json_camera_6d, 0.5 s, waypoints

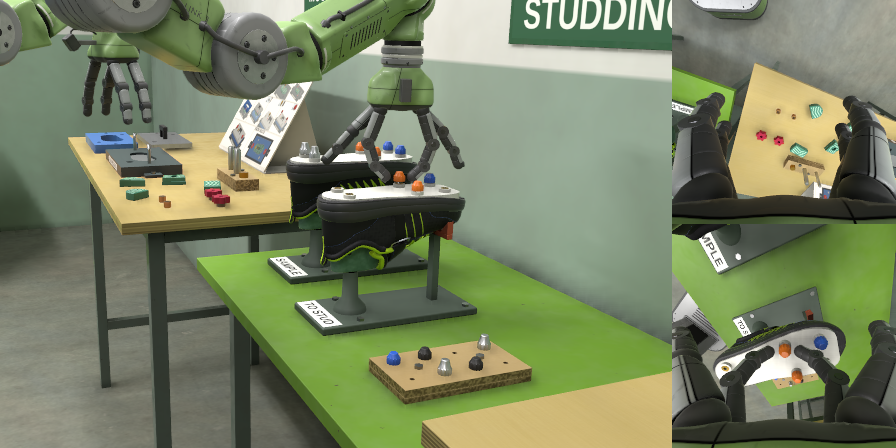R 89 -79 1135, -2 97 25, 100 1 8, 126, tips 18 -102 130, 18 95 134, -18 20 147, -18 -20 147. L -395 -200 1394, -2 97 24, -69 -19 70, 126, tips 18 74 147, 18 -74 147, -18 -74 147, -18 74 147. Base. Camera 1159, 2 -97 -24
{"right": {"position": [0.089, -0.079, 1.135], "rotation": [-0.072, -0.247, 0.966, 0.997, 0.005, 0.075], "gripper": 0.126, "thumb": [0.018, -0.102, 0.130], "index": [0.018, 0.095, 0.134], "middle": [-0.018, 0.020, 0.147], "ring": [-0.018, -0.020, 0.147]}, "left": {"position": [-0.395, -0.200, 1.394], "rotation": [-0.724, 0.151, -0.673, -0.689, -0.189, 0.699], "gripper": 0.126, "thumb": [0.018, 0.074, 0.147], "index": [0.018, -0.074, 0.147], "middle": [-0.018, -0.074, 0.147], "ring": [-0.018, 0.074, 0.147]}, "base": [0.000, 0.000, 0.000]}

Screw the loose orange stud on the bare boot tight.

{"right": {"position": [0.078, -0.086, 1.127], "rotation": [-0.724, -0.184, 0.664, 0.689, -0.160, 0.707], "gripper": 0.126, "thumb": [0.018, -0.100, 0.130], "index": [0.018, 0.103, 0.128], "middle": [-0.018, 0.020, 0.147], "ring": [-0.018, -0.020, 0.146]}, "left": {"position": [-0.395, -0.200, 1.394], "rotation": [-0.724, 0.151, -0.673, -0.689, -0.190, 0.699], "gripper": 0.126, "thumb": [0.018, 0.074, 0.147], "index": [0.018, -0.074, 0.147], "middle": [-0.018, -0.074, 0.147], "ring": [-0.018, 0.074, 0.147]}, "base": [0.000, 0.000, 0.000]}
